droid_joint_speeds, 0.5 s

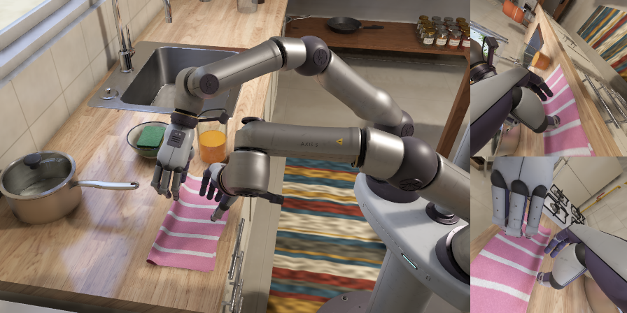R joints -7 42 58 6 52 -55, 665 -200 75, 11 -6 -99, 61 79 2, 45, tips 17 21 137, 25 82 138, 6 82 138, -15 83 134. L joints -28 56 45 21 65 -96, 603 -104 76, 34 -16 -93, 34 94 -4, 45, tips 17 -21 137, 25 -82 138, 6 -82 138, -15 -83 134. Camera 815 556 781, -29 -72 -63, -93 37 0

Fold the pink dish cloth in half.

[0.04, 0.22, -0.14, 0.15, 0.03, -0.35, 0.57, 0.000, 0.000, 0.000, 0.000, 0.000, 0.000, 0.000, 0.000, 0.000, 0.000, 0.000, 0.000, 0.02, 0.12, 0.06, 0.15, 0.03, -0.42, 0.58, 0.000, 0.000, 0.000, 0.000, 0.000, 0.000, 0.000, 0.000, 0.000, 0.000, 0.000, 0.000]
